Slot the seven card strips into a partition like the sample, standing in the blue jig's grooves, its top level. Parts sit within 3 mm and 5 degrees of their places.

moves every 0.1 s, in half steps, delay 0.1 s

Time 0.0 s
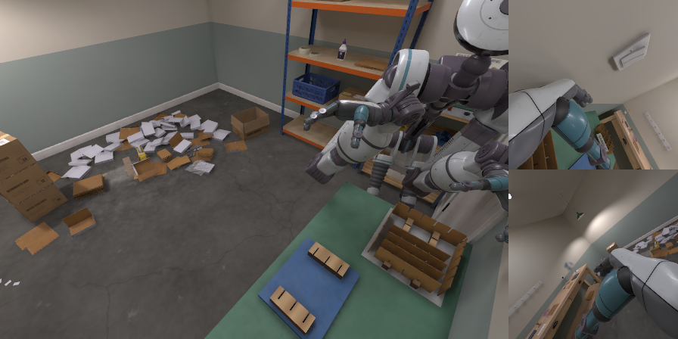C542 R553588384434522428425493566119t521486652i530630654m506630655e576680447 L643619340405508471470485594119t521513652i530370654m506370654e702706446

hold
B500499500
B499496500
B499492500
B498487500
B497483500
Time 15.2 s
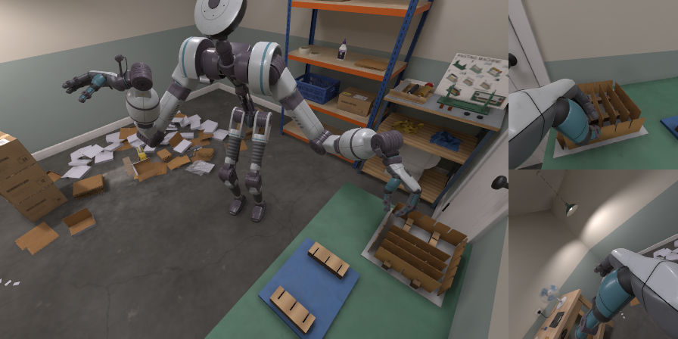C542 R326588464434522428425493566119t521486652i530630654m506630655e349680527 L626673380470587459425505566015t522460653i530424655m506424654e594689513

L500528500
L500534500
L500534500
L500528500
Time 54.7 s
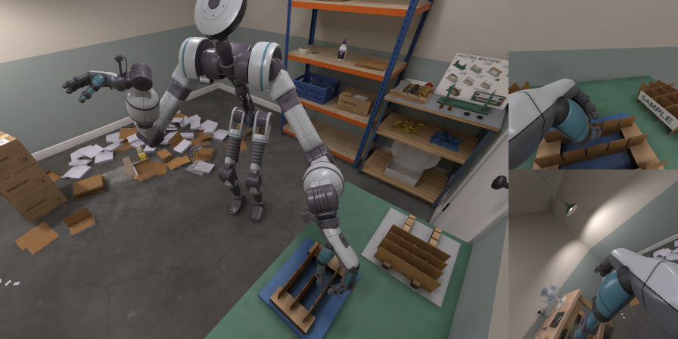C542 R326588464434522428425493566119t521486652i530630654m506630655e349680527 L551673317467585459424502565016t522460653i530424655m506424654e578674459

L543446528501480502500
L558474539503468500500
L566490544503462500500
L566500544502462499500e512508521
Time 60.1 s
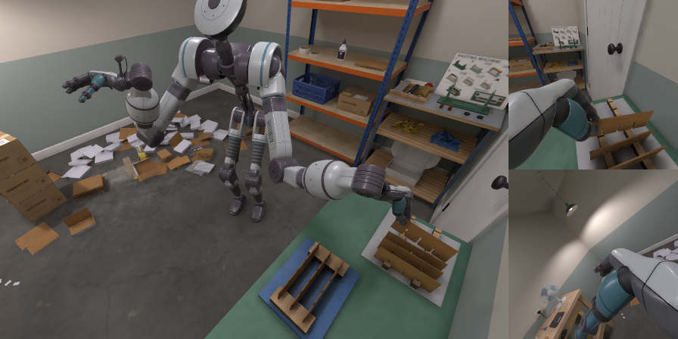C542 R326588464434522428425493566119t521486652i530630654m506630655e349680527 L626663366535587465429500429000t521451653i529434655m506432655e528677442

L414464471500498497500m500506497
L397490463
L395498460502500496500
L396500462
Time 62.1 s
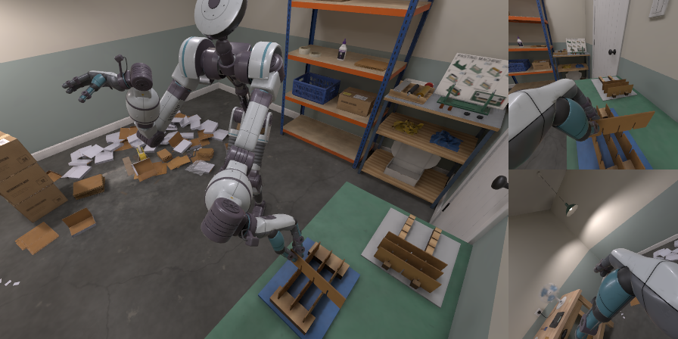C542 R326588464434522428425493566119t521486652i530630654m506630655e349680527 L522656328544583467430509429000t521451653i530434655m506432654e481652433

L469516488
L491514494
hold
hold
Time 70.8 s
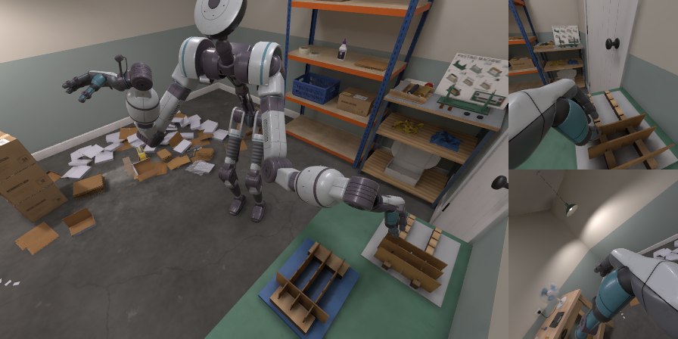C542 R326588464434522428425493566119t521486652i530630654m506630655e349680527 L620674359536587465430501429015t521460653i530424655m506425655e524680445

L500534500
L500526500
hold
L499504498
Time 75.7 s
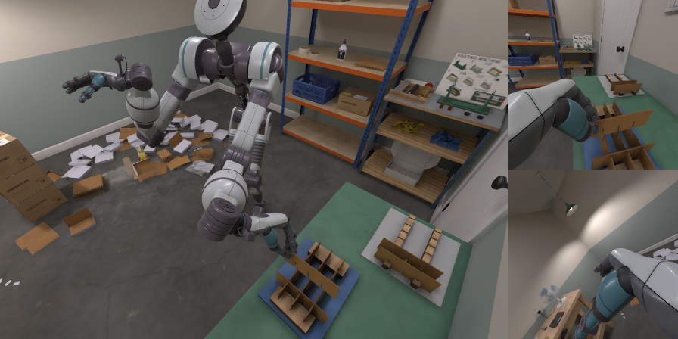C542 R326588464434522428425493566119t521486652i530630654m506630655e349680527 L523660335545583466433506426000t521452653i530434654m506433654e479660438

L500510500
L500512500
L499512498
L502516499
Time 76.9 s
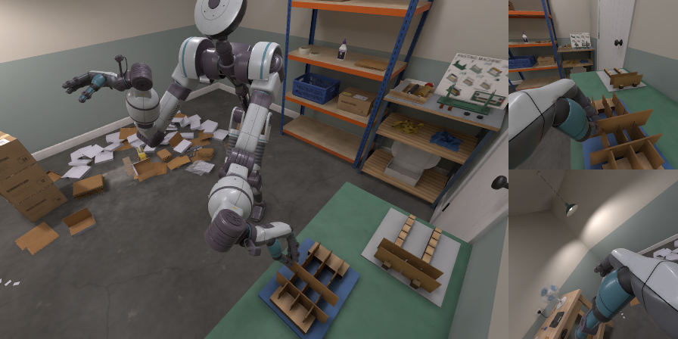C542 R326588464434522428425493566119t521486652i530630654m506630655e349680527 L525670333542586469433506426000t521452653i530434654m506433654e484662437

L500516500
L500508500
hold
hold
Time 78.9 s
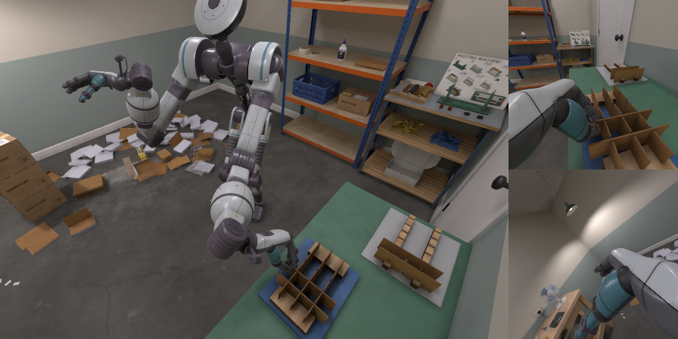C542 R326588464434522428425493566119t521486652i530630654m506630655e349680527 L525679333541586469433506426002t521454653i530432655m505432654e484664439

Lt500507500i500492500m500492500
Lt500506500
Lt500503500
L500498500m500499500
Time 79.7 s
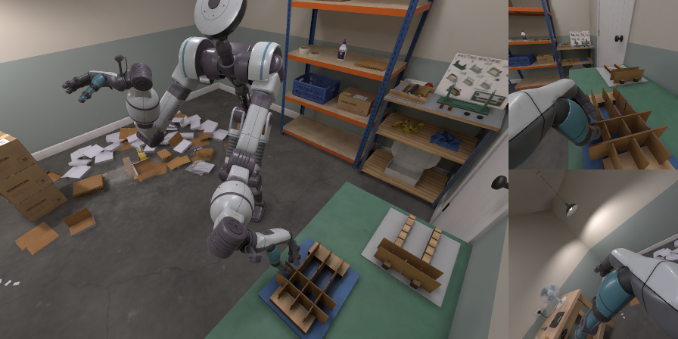C542 R326588464434522428425493566119t521486652i530630654m506630655e349680527 L526675333541586469433506426015t521460653i530424655m505424654e484663438

L544436510e507492493
L576458516498502501500
L601482520
L607496521
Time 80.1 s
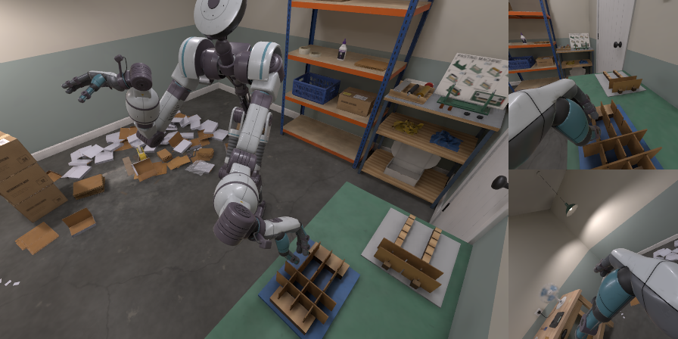C542 R326588464434522428425493566119t521486652i530630654m506630655e349680527 L536663335540586468432505427015t521460653i530424655m505424654e488664437

L608504523498500501500
L605502523498502501500
L604502524498502501500
L606502524498502501500
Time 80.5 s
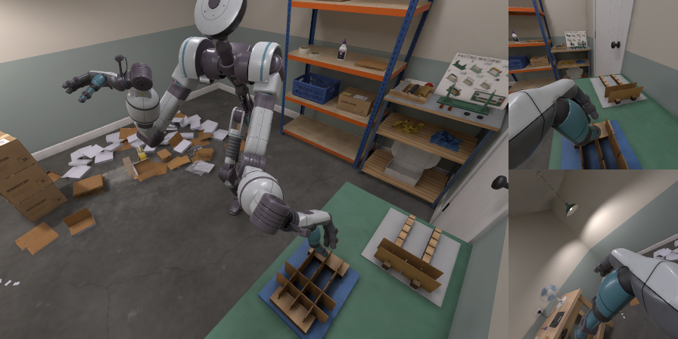C542 R326588464435522428425493566119t521486652i530630654m506630655e349680527 L559664340539586467431503428015t521460653i530424655m505424654e499670439

L608504523
L608504523498500501500
L605502523498500501500
L604502524498502501500
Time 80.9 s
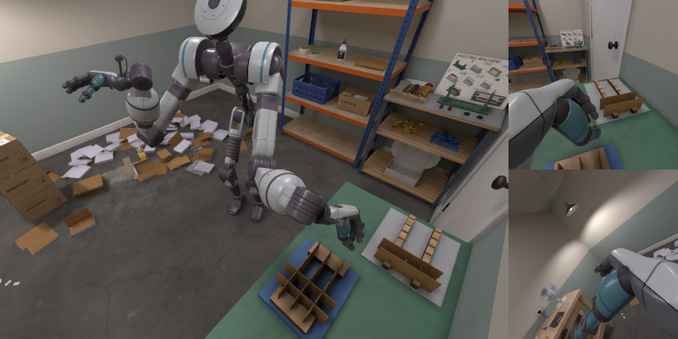C542 R326588464435522428425493566119t521486652i530630654m506630655e349680527 L581665345537586466430501428015t521460653i530424655m505424654e510673440

L605504525498502501500
L605504523498502501500e540504501
L594512521e520498498
L579522517e517502503
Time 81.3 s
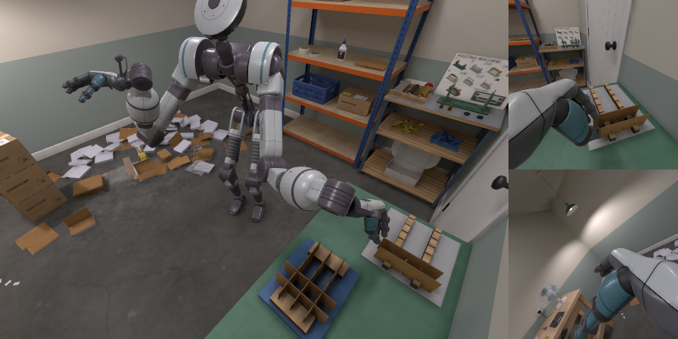C542 R327588464435522428425493566119t521486652i530630654m506630655e349680527 L603666350535587465429500429015t521460653i530424655m505424654e519674440

L550526511
L525524507
L507516503
L503506500
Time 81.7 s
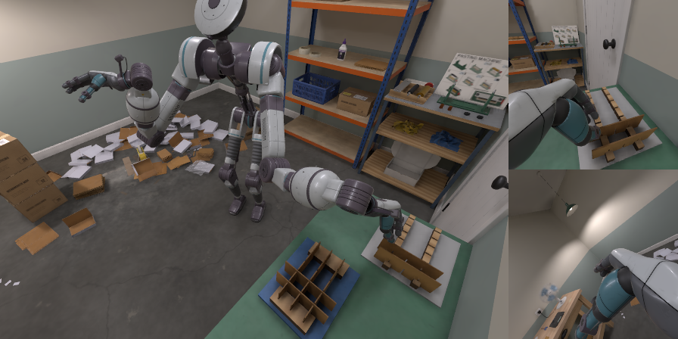C542 R326588464434522428425493566119t521486652i530630654m506630655e349680527 L613671353535587465429500429015t521460653i530424655m505424654e521676441

hold
L500500500
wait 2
L500510500
L500522500
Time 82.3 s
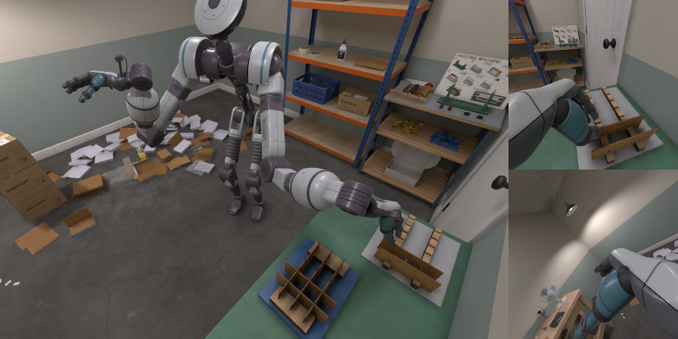C542 R326588464434522428425493566119t521486652i530630654m506630655e349680527 L613671353536586464429500429015t521460653i530424655m505424654e521676442

L500534500
L499540498
L498538501
L498528501
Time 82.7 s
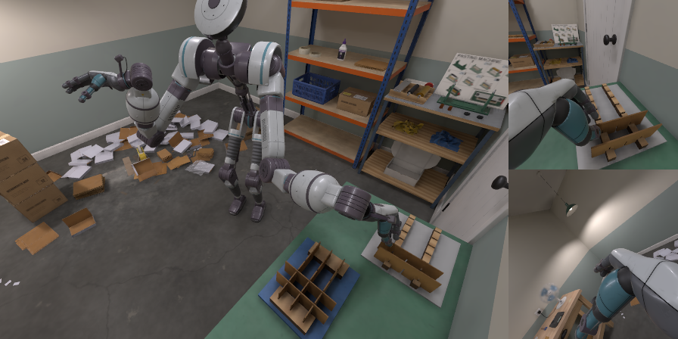C542 R326588464434522428425493566119t521486652i530630654m506630655e349680527 L613678352535587465429500429015t521460653i530424655m505424654e521679444

L500514500498500501500
hold
hold
hold
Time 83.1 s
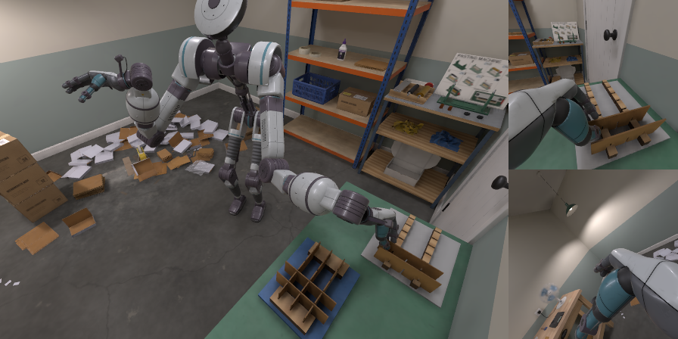C542 R326588464434522428425493566119t521486652i530630654m506630655e349680527 L613681353535586464429499429015t521460653i530424655m505424654e521679445

Lt500497500i500504500m500503500
Lt500496500i500506500m500505500
Lt500496500i500506500
Lt500496500i500506500m500505500
Lt500496500i500506500m500505500
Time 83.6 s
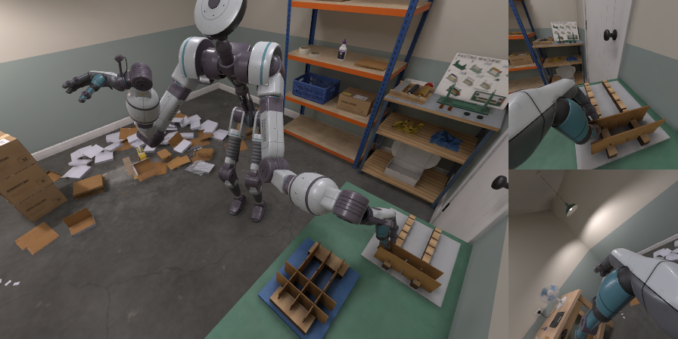C542 R326588464434522428425493566119t521486652i530630654m506630655e349680527 L613681353535586464429499429006t521456653i530430655m505429654e521679445

Lt500496500m500505500
Lt500499500i500502499m500504500
Lt501495498i500505498m500501499
Lt501488496i499509497m501502498
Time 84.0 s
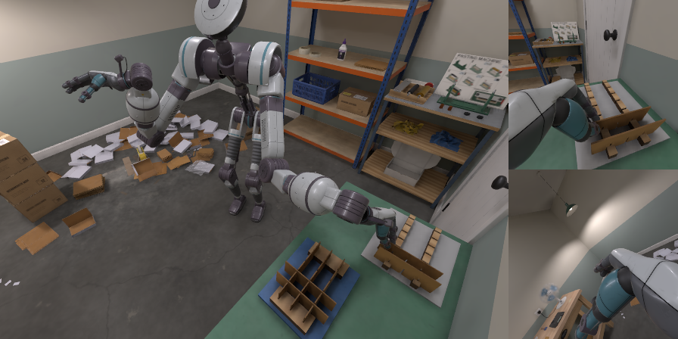C542 R326588464434522428425493566119t521486652i530630654m506630655e349680527 L613681353535586464429499429000t522454653i530434655m505433655e521679445

Lt502482493i499512495m501504497
L500494500t502484494
L500482500t502483494i500512495m500505498
L500458500
L498432501
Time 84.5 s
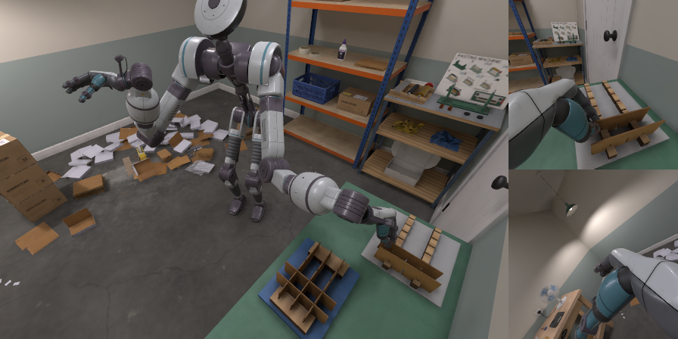C542 R326588464434522428425493566119t521486652i530630654m506630655e349680527 L613678353535586464429499429000t522453652i530435655m506434654e521678443

L494412499
L486402498
L462418495e471464470
L428454493502500499500e433474482
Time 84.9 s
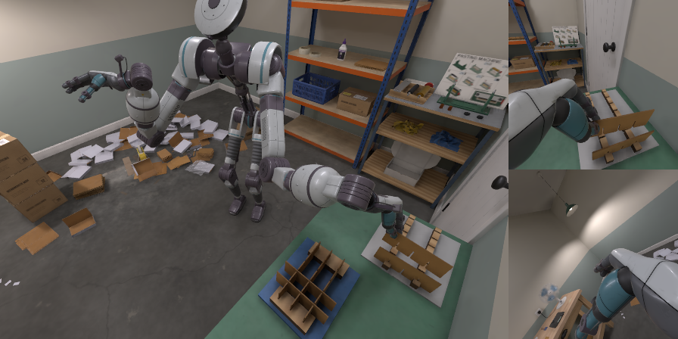C542 R326588464434522428425493566119t521486652i530630654m506630655e349680527 L611660352535586464429499429000t522453652i531435655m506433654e519671437

L399484490502498496500e419490497
L389496487501498494500e427498508
L389500487499498496500e438502513
L392502487499498496500e441500513
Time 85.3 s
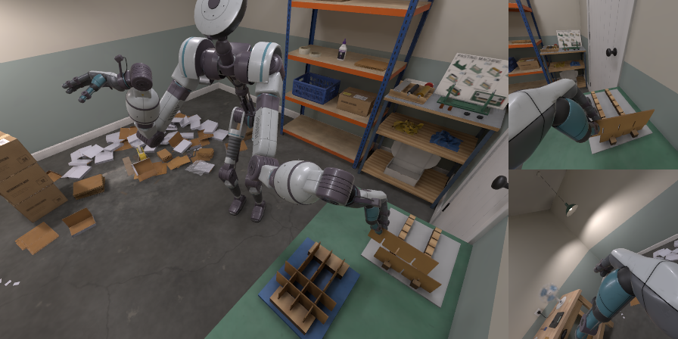C542 R326588464434522428425493566119t521486652i530630654m506630655e349679527 L590656350537586464430501429000t522453652i531435655m506433654e503670438

L392502487502498496500
L389502487502498496500
L389502487500498497500
L390502488500496497500
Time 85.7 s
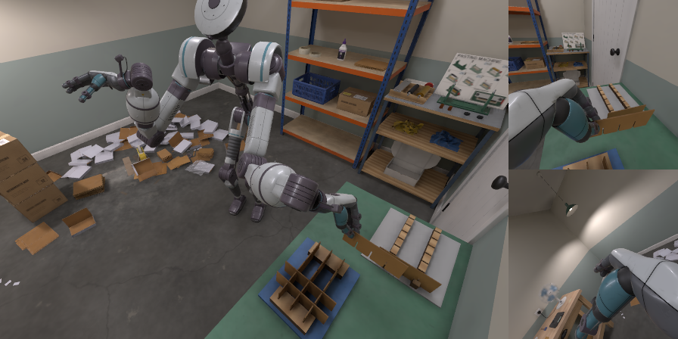C542 R326588464434522428425493566119t521486652i530630654m506630655e349680527 L567656347541584465431504428000t522453652i531435655m506433654e491669440

L392500487500498497500e469496508
L392502487500498497500e486500505
L399504490500498497500e490500503
L406506489
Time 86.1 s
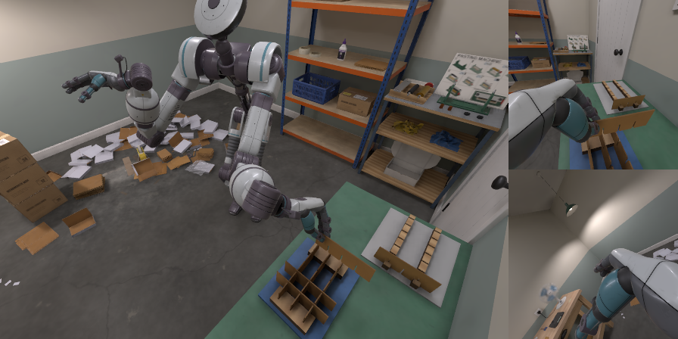C542 R326588464434522428425493566119t521486652i530630654m506630655e349680527 L547656345544583466432505427000t522453652i531435654m506433654e487668441

L425512492500500500500
L455516496
L482516498
L496510498501500502500
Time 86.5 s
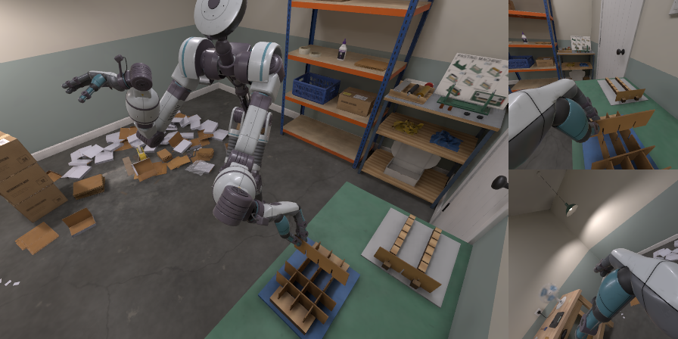C542 R326588464434522428425493566119t521486652i530630654m506630655e349680527 L531658343545582466433506426000t522453652i531435654m506433654e481667443

L499504498
hold
hold
L500500500
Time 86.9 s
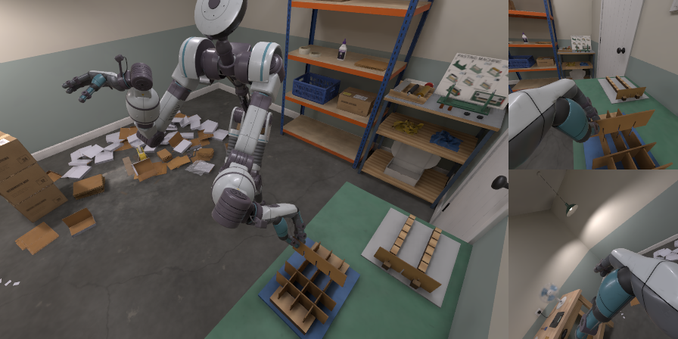C542 R326588464434522428425493566119t521486652i530630654m506630655e349680527 L531659343545583466433506426000t522453652i531435654m506433654e481667443

hold
L502502499498500501500
L503506500498498504500
L503508500498496504500
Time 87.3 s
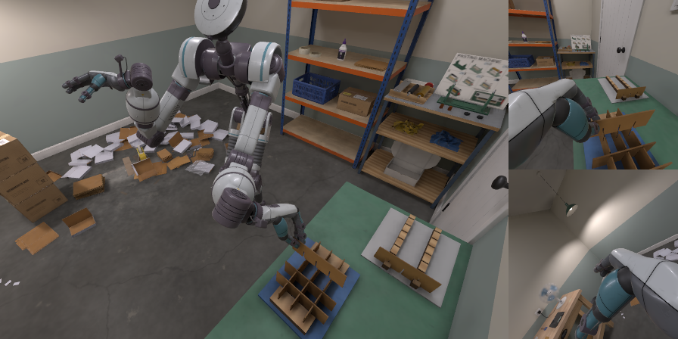C542 R326588464434522428425493566119t521486652i530630654m506630655e349680527 L531660343544583466433505426000t522453652i531435654m506433654e481667443

L503508500498494504500
L503510500498496504500
L501510502
L500510500
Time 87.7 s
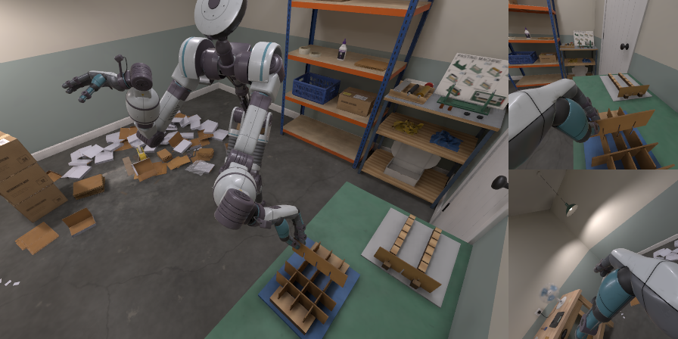C542 R326588464434522428425493566119t521486652i530630654m506630655e349680527 L532662343543584466435502424000t522453652i531435654m506433654e481667443

L500512500
L500514500
L502516499501500502500
L504518495502500503500
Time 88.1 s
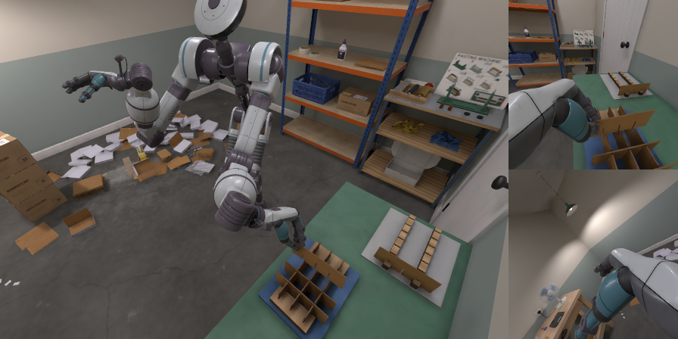C542 R326588464434522428425493566119t521486652i530630654m506630655e349680527 L531665343542584466435502424000t522453652i531435654m506433654e481668443

L509520491505500504500
L510520490505500504500
L509518491504500505500
L504518495e512502499
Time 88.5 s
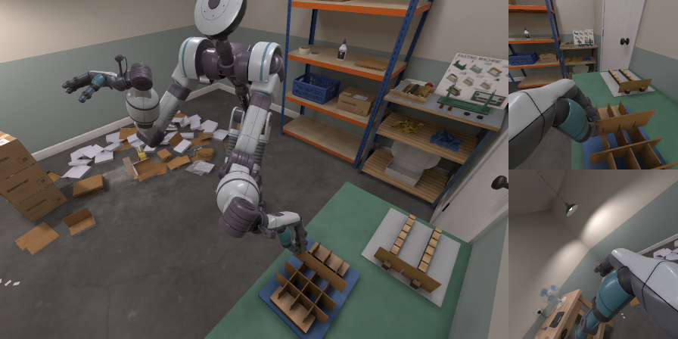C542 R326588464434522428425493566119t521486652i530630654m506630655e349680527 L533669341540586469435503424000t522453652i531435654m506433654e482667442

L502520499e512508503
L501522502e511512505
L500518500
L500512500
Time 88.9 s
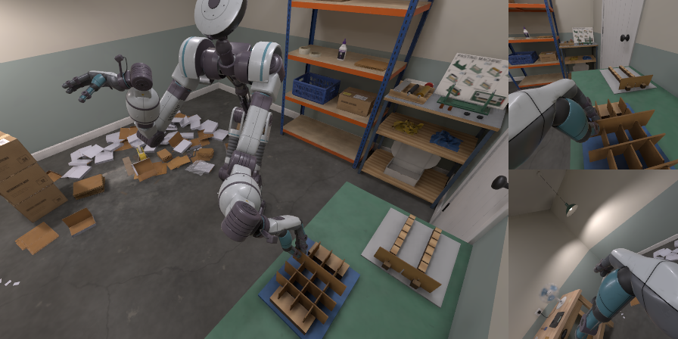C542 R326588464434522428425493566119t521486652i530630654m506630655e349680527 L533673341539586469435502424000t522453652i531435654m506433654e484669443

hold
hold
hold
L502514499
L502528499t503484495m501506497e514512505
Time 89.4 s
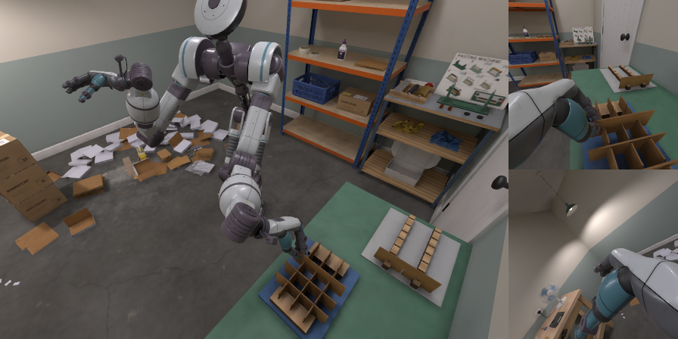C542 R326588464434522428425493566119t521486652i530630654m506630655e349680527 L533674341539586469435502424000t522453652i531435654m506433654e484669443

L500532500
L500522500
L500514500
hold
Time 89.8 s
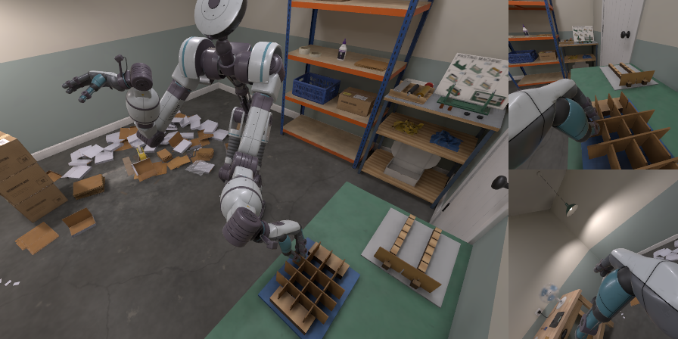C542 R326588464434522428425493566119t521486652i530630654m506630655e349680527 L534679341539586469435502424000t522452653i531435655m507433654e486671444

hold
L500504500
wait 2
Lt501492498i499506498m500503499
Lt499500500i500501500m500501500
Lt500501500i500499500m500499500
hold
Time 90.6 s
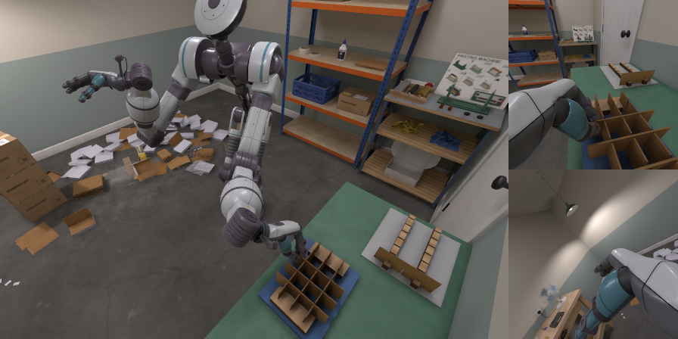C542 R326588465434522428425493566119t521486652i530630654m506630655e349680527 L534680341539586469435502424000t522454653i531434655m507433655e486671444

Lt500500499i500499500m500499500
Lt500501500i500499500m500498500
Lt500505500i500494500m500494500
Lt500508500i500490499m500493500
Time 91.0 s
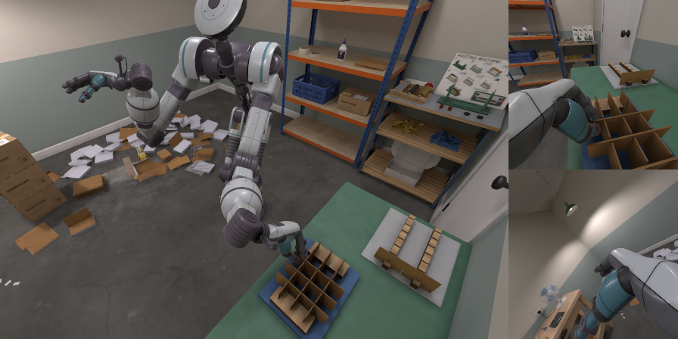C542 R326588464434522428425493566119t521486652i530630654m506630655e349680527 L534680341539587469435502424004t522456653i531432655m507430654e486671444

Lt500506500i499492500
Lt500502500
L500494500t500499500m499499500
L500482500
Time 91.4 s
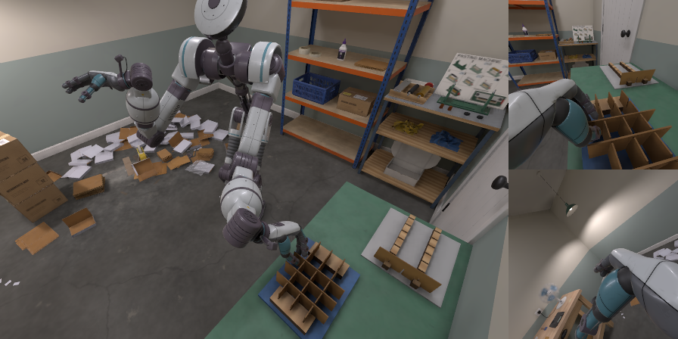C542 R326588464434522428425493566119t521486652i530630654m506630655e349680527 L534680341539587469435502424016t522461653i530424655m506425655e486671444

L500462500
L503440500e484476485
L523432501e490474483
L553440501500502500500e509482481
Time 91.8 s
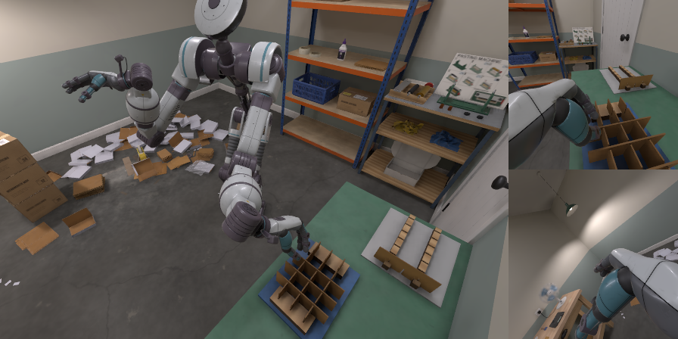C542 R326588464434522428425493566119t521486652i530630654m506630655e349680527 L534671341539587469435502424016t522460653i530424655m506424654e485669443

L583464502e525496487
L598486503500502500500e536506491
L604500504500504500500
L604502504498504501500
